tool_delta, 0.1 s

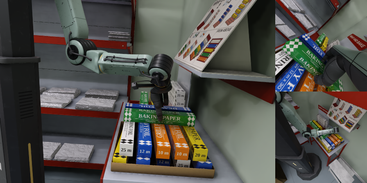R 113 291 787, 21 97 10, 1 -10 99, 33, tips 20 21 149, 19 93 150, 8 53 89, -14 48 79. Base. Camera 1210, 2 25 97, 100 -7 0

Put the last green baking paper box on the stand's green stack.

R500503501500500500496t500504500i500499500m500500500r500500499 B500500500
